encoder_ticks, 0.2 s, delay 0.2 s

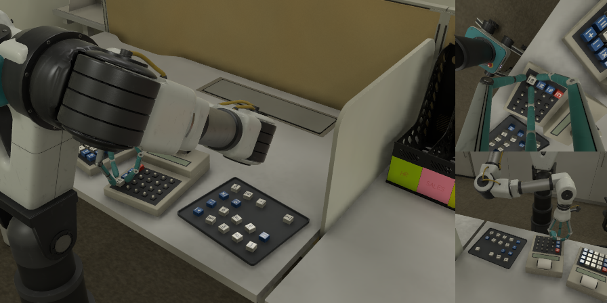R joints 58 3 -91 112 61 -99 100, 331 175 55, -4 -1 -100, 99 11 -4, 26, tips 0 -19 199, 17 10 199, -17 9 199. Torso joints 378. Camera -344 -670 821, 67 50 -55, 61 -79 1
2712,2078,1015,3317,2737,917,3189,26,0,-19,199,17,10,199,-17,9,199,378

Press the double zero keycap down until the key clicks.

2717,2079,1009,3341,2716,910,3208,18,0,-15,199,13,8,199,-13,7,199,378
